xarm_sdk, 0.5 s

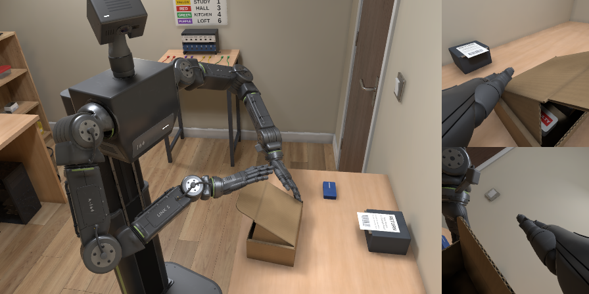R 422 79 195, 57 42 -70, 45 56 70, 25, tips 47 87 62, 22 121 81, 3 129 86, -15 122 82, -33 103 71. L 437 204 94, -11 -59 -80, -99 7 8, 22, tips 47 -87 62, 22 -121 81, -5 -124 90, -5 -111 91, -33 -103 72. Base. Camera 805 -687 912, -46 71 -54, 86 51 -6
right.set_servo_cartesian([422.3, 79.1, 195.5, 135.3, 7.7, 133.9])
right.set_gripper_position(263)
right.move_thumb(47.2, 87.4, 62.2)
right.move_index(22.2, 120.8, 81.0)
right.move_middle(3.4, 129.0, 85.6)
right.move_ring(-15.2, 121.7, 81.8)
right.move_little(-33.3, 103.2, 71.3)
left.set_servo_cartesian([436.6, 203.8, 94.3, 174.4, -36.2, -90.8])
left.set_gripper_position(237)
left.move_thumb(47.0, -87.3, 62.3)
left.move_index(22.2, -120.8, 80.9)
left.move_middle(-4.9, -124.0, 89.5)
left.move_ring(-5.5, -111.4, 91.5)
left.move_little(-33.1, -102.8, 72.1)
base.move(0.0, 0.0, 0.0)

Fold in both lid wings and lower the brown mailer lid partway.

right.set_servo_cartesian([420.4, 79.8, 191.7, 140.9, 5.3, 134.7])
right.set_gripper_position(264)
right.move_thumb(46.5, 87.4, 62.1)
right.move_middle(4.1, 128.7, 85.9)
right.move_ring(-15.3, 121.7, 81.8)
right.move_little(-33.2, 103.1, 71.4)
left.set_servo_cartesian([453.9, 218.2, 120.2, 171.0, -36.0, -89.3])
left.set_gripper_position(204)
left.move_thumb(47.0, -87.4, 62.3)
left.move_index(22.3, -120.8, 81.0)
left.move_middle(-8.0, -117.9, 94.6)
left.move_ring(-20.2, -107.9, 94.1)
left.move_little(-33.0, -102.8, 72.1)
